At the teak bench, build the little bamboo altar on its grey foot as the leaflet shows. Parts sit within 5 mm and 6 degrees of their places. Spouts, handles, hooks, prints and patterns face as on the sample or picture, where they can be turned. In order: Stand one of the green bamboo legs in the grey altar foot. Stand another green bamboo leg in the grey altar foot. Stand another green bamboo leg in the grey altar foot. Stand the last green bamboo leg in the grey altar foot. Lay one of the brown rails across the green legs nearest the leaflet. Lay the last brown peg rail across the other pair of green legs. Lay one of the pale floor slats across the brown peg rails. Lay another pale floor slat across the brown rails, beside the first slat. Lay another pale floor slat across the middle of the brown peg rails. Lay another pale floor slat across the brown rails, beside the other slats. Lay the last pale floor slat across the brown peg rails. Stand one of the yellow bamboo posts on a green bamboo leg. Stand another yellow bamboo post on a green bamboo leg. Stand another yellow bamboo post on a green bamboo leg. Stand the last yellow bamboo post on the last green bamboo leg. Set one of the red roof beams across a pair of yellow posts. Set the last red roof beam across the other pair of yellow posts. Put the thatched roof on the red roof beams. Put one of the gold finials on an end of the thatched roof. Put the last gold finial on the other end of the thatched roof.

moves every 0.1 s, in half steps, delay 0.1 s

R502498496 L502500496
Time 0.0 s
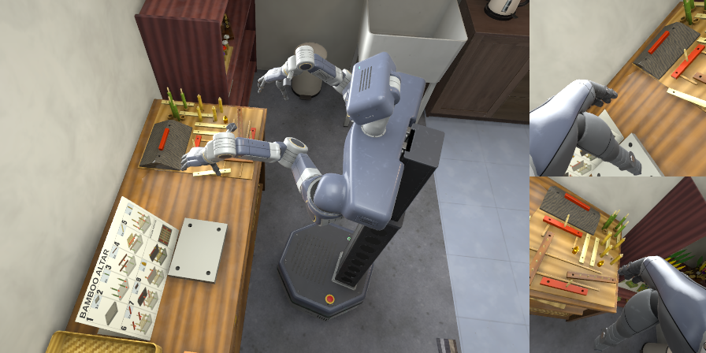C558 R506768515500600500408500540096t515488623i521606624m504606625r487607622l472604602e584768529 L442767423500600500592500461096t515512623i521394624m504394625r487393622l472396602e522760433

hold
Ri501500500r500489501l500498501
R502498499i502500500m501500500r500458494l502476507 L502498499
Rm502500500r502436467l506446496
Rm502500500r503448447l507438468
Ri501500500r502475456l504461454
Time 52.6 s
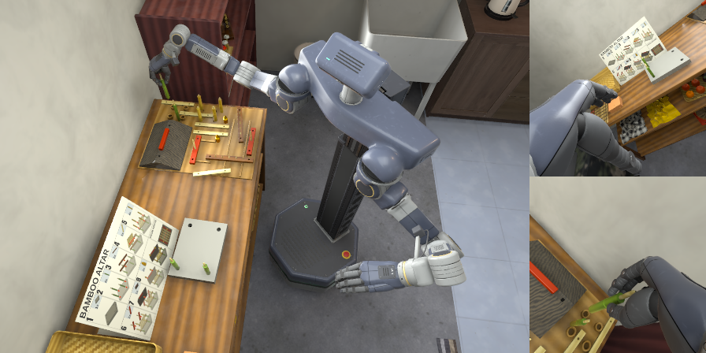C558 R389771535500600500401500487009t515535624i524559625m506561625r490541560l479540554e480759532 L561744317476597502597524493096t515512623i521394624m504394625r487393622l472396602e632761342

R530472394t500505498r500500499e497518487
R531480393t500506498i499498499m500497498l500500499e494518484
R533488392498500501500t500505498r500501498e491518481
R533492392t500506498i499497499l500501499e489516478
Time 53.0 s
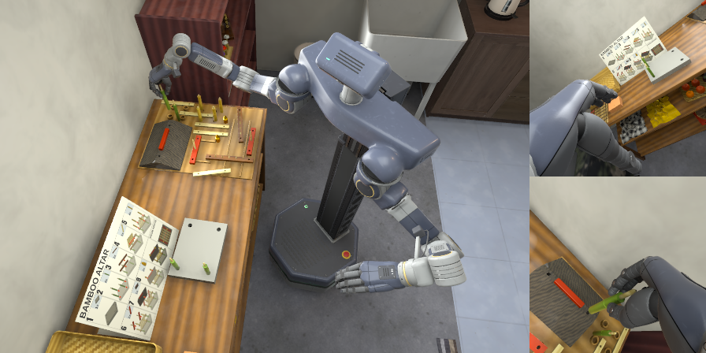C558 R394765512499600500401499487009t515536624i524559625m506561625r490541560l478540554e479762530 L561744316476597502597524493096t515512623i521394624m504394625r487393622l472396602e632761342

R531498393t501508498i499496499m500496499r500501498l500501499e483514475
R531502393r500501498l500501498e479512470
R533506392r500501498e477510467
R533508392i500495499m500495498e474508464
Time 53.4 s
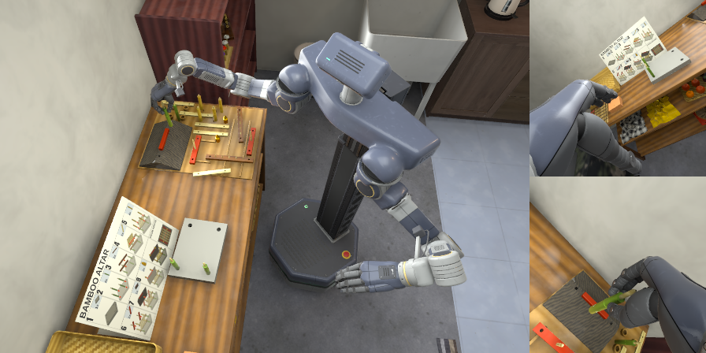C558 R400765488499600500401499487008t515536624i523559625m506560625r490543557l478541552e475766524 L561744316476597502597524493096t515512623i521394624m504394625r487393622l472396602e632761342

R531510393500500500500e473506460
R531514393e472506456
R531518393t500506498i499497499m500497499e472506453
R531520396t500504499i499499499m500498499
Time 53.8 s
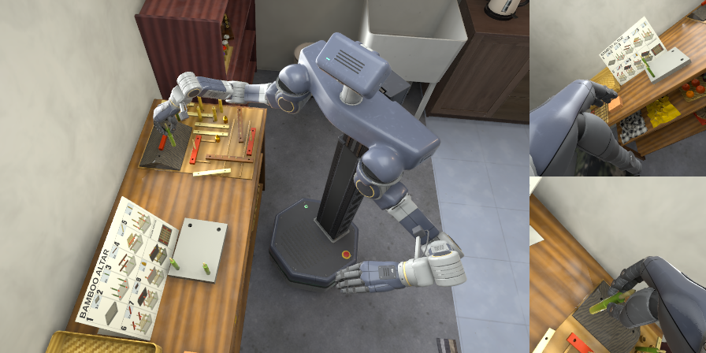C558 R406768463499600500401499487008t515536624i524559625m506560625r490543557l478541551e469767516 L561744316476597502597524493096t515512623i521394624m504394625r487393622l472396602e632761342

R531522396r500499501l501500501
R531528396t500503499r500499502
R530532397m500498499l501499502e480504441
R531534399t500504499r500500502e481502442
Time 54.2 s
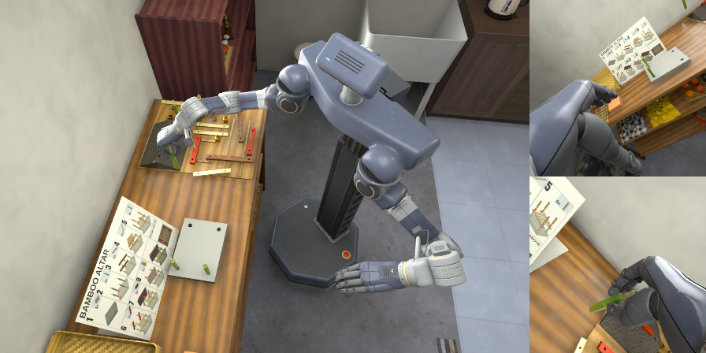C558 R411774440499600500401499487009t515536624i524559625m506560625r490542558l479541552e463769504 L561744316476597502597524493096t515512623i521394624m504394625r487393622l472396602e632761342

R531538401500500503500t500505499
R529544403i500498500m500497499
R526550405t500506498r500500499
R527558410t500505498
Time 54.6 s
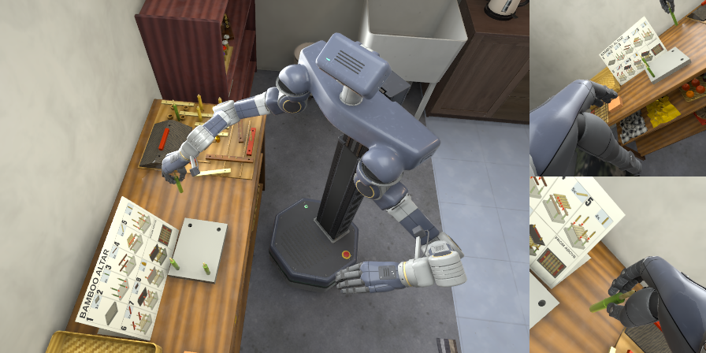C558 R417783418498600501401498487009t515536624i524559625m506561625r490542559l479540554e460770490 L561744316476597502597524493096t515512623i521394624m504394625r487393622l472396602e632761342

R525568419t500504499e506516447
R522576431e510516457
R516576451i499497499
R509568474t500506499
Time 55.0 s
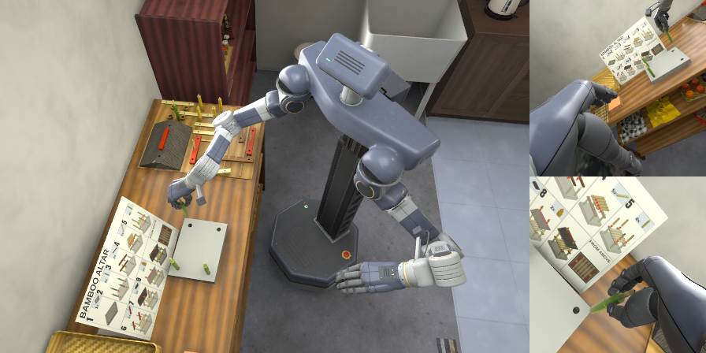C558 R421799400498600501401498487009t515536624i524559626m506560625r490542559l479540553e461774478 L561744316476597502597524493096t515512623i521394624m504394625r487393622l472396602e632761342

R505546490t500505498l500501499
R502524499t500503499i500499499m500498499l500501500
R500508503r500500501l500500501
hold
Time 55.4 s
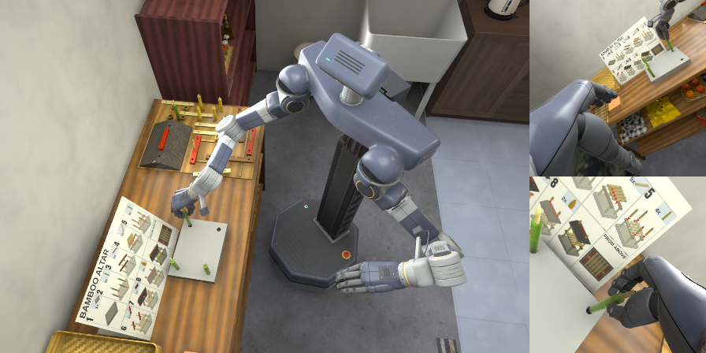C558 R422807397497600500401498487009t515536624i524559625m506560625r490542559l478541553e464778476 L561744316476597502597524493096t515512623i521394624m504394625r487393622l472396602e632761342

Rt500504499
Rt500505499i499498500
Rm500497499r500500499l500500499
hold
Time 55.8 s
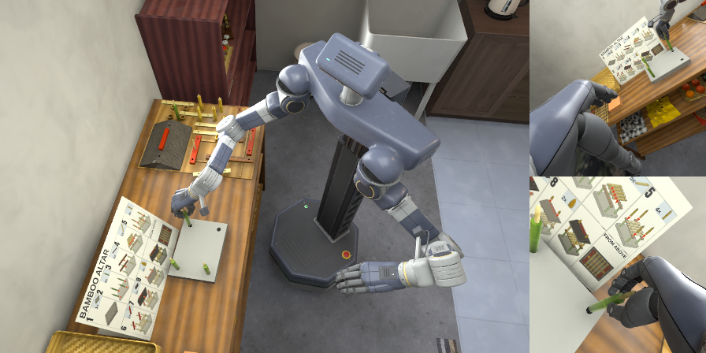C558 R422808397497600500401498487009t515536624i524559625m506560625r490542560l478541554e464778476 L561744316476597502597524493096t515512623i521394624m504394625r487393622l472396602e632761342

hold
R500498506
Rt500503499m500498499
Rr500500501l501500501
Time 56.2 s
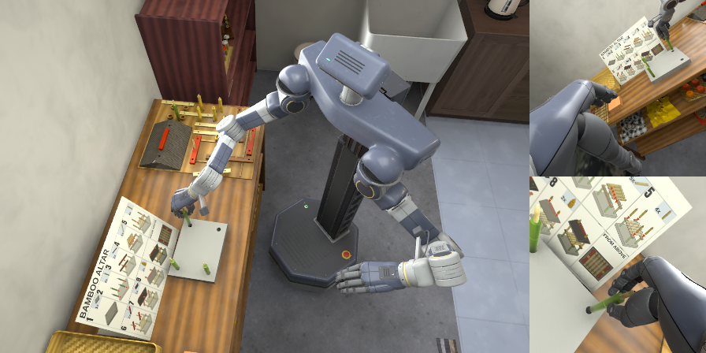C558 R421807398497600500401498487009t515536625i524559625m506560625r490542559l478541553e464778476 L561744316476597502597524493096t515512623i521394624m504394625r487393622l472396602e632761342

hold
Ri500499499
R500500503
R500502503499500498500
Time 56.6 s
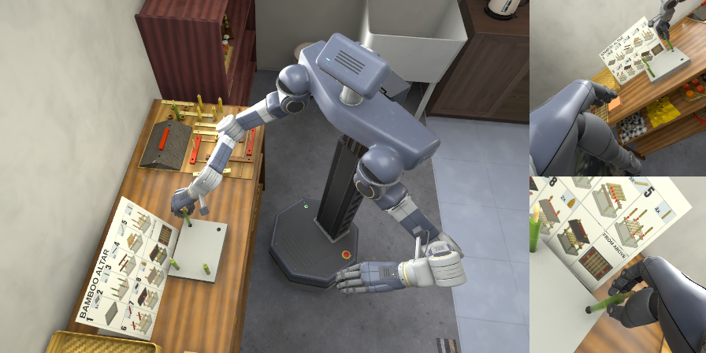C558 R421807398497600500401498487009t515535625i524559625m506560625r490542560l479541554e464778476 L561744316476597502597524493096t515512623i521394624m504394625r487393622l472396602e632761342

R500506503497500497500
R497510503495500497500t500505499i499498500
R497514503495500497500t500506498m500497499
R498514504r500500499l500500499
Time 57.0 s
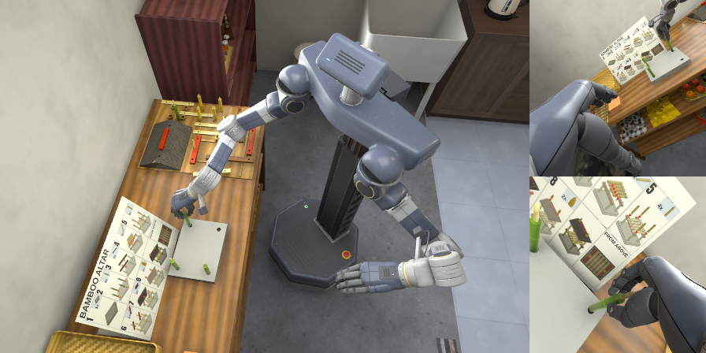C558 R421809398499600498401499487009t515536624i524560625m506560625r490542560l479541554e464779477 L561744316476597502597524493096t515512623i521394624m504394625r487393622l472396602e632761342

R500512503t500505498i500497499
R501512502t500504499
R501510502
R503508503t500505499
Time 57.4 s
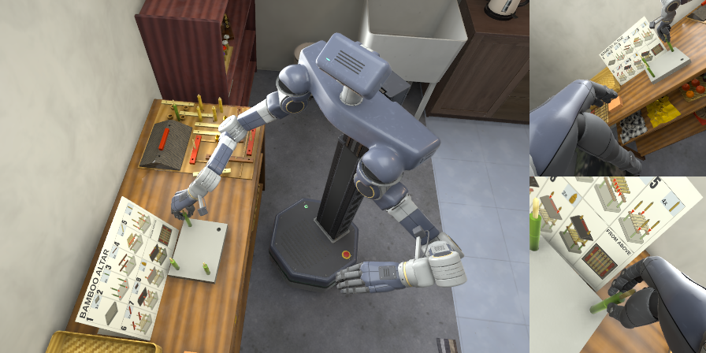C558 R421812398500600497401499487009t515536624i524559625m506560625r490542559l479541553e466780478 L562744316476597502597524493096t515512623i521394624m504394625r487393622l472396602e632761342

R501506504t501507498r499500499
Rt501508498i499497499m500497499r499501498l500501499
hold
Rt501507498r500501498l500501498
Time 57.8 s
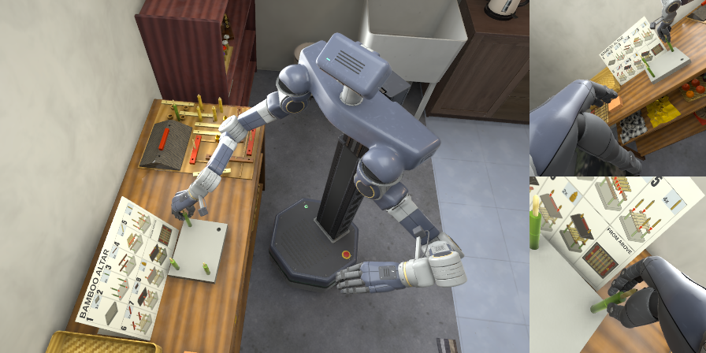C558 R421813398500600497401499487008t515536624i524559625m506560625r490543557l478541552e466781478 L562744316476597502597524493096t515512623i521394624m504394625r487393622l472396602e632761342

Rt501506498
Rt500503499i500498499m500498499l501500500
Rt500501500i501500500m500499500r500500501l500500501
R501500502t500499500i500502500m500502500
R501498502t500497500i500503500m500503500
R500494503t500498500
R500490503e493490501
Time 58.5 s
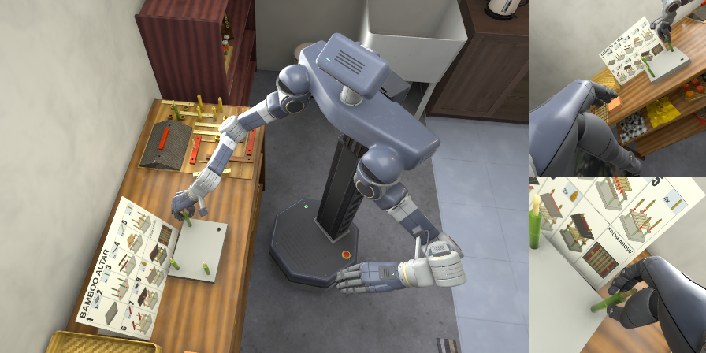C558 R421813398500600497401500487013t515534624i524561625m506562625r490543558l478542552e466781478 L561744316476597502597524493096t515512623i521394624m504394625r487393622l472396602e632761342

R501484502t500498500r500500502l500500501
R503476503503500500500m500499501l501497503
R503472503r500497504l501498504
R501470502503500500500m500500501r500498504
